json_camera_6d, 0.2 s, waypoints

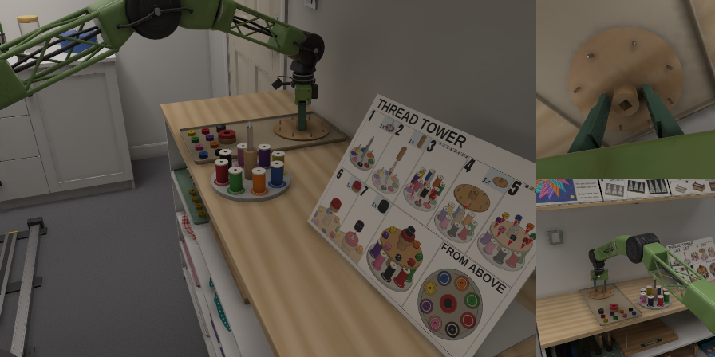R 103 -164 1400, 0 88 48, 4 -48 88, 52. Base. Camera 1369, 0 -88 -48
{"arm": {"position": [0.103, -0.164, 1.400], "rotation": [-0.999, -0.016, 0.032, 0.036, -0.479, 0.877], "gripper": 0.052}, "base": [0.000, 0.000, 0.000]}

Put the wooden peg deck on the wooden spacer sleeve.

{"arm": {"position": [0.103, -0.164, 1.400], "rotation": [-0.999, -0.016, 0.032, 0.036, -0.479, 0.877], "gripper": 0.012}, "base": [0.000, 0.000, 0.000]}
